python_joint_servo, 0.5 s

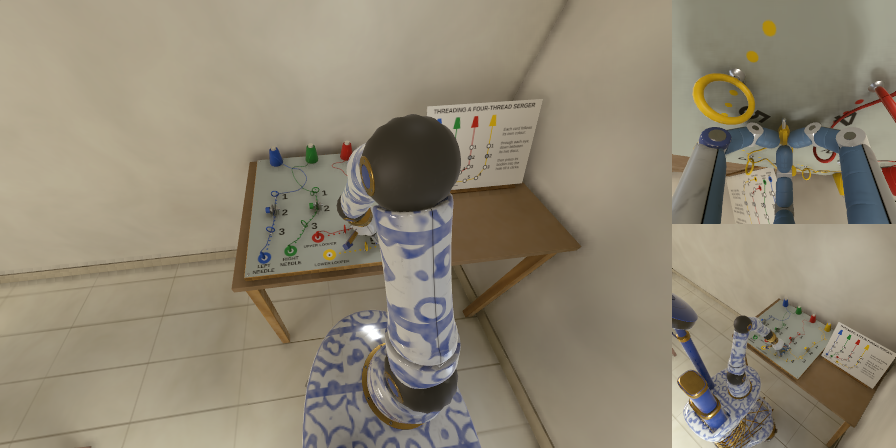R joints -21 21 -12 130 -64 24 55, 487 -33 792, 36 -37 -86, 92 28 27, 9, tips 0 -13 132, 11 7 132, -9 6 131. Torso joints 408. Base. Head -6 51. Camera 15 142 1426, 62 -7 -78, -11 -99 0
arm.servo_j([-0.360, 0.363, -0.204, 2.271, -1.110, 0.420, 0.966])
arm.gripper.move(0.009)
arm.move_thumb(0.000, -0.013, 0.132)
arm.move_index(0.011, 0.007, 0.132)
arm.move_middle(-0.009, 0.006, 0.131)
torso.move(0.408)
base.move(0.000, 0.000, 0.000)
head.move(-0.113, 0.897)

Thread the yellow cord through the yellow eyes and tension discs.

arm.servo_j([-0.371, 0.379, -0.216, 2.275, -1.137, 0.406, 1.000])
arm.gripper.move(0.007)
arm.move_thumb(0.000, -0.012, 0.131)
arm.move_index(0.010, 0.004, 0.131)
head.move(-0.111, 0.897)
